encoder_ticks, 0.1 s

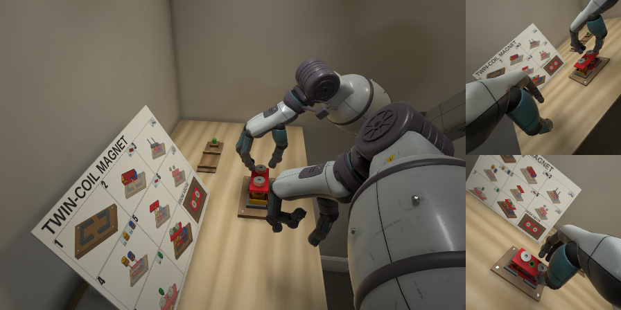R joints 35 34 -18 122 31 -87 19, 633 -210 108, 1 -1 -100, 97 24 1, 35, tips 21 30 153, 34 85 154, 9 86 154. L joints 81 47 -81 137 35 -87 77, 520 59 153, 1 0 -100, -98 18 -1, 29, tips 22 -24 154, 22 -92 155, 9 -54 92. Torso joints 525. Base. Camera 523 478 570, 22 -81 -54, -96 -27 0
2444,2439,1843,3434,2405,1060,2268,35,21,30,153,34,85,154,9,86,154,2975,2587,1122,3611,2447,1058,2922,29,22,-24,154,22,-92,155,9,-54,92,525,0,0,2048

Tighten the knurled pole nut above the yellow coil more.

2457,2457,1836,3415,2505,1102,2162,35,21,30,153,34,85,154,9,86,154,2975,2587,1122,3611,2447,1059,2922,29,22,-24,154,21,-91,155,9,-55,92,525,0,0,2048
